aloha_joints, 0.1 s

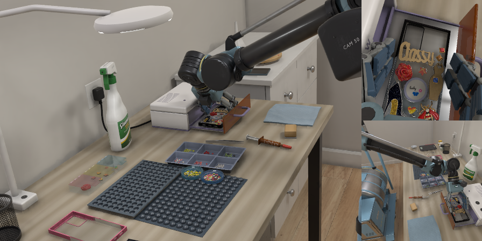R joints -84 42 118 -41 86 86, 499 818 37, 64 0 -77, 0 -100 0, 85. Camera -836 181 618, 79 47 -38, 47 -87 -11
[-1.474, 0.728, 2.059, -0.709, 1.507, 1.502, 0.71]

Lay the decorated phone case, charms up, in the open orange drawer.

[-1.475, 0.712, 2.027, -0.709, 1.511, 1.504, 0.71]
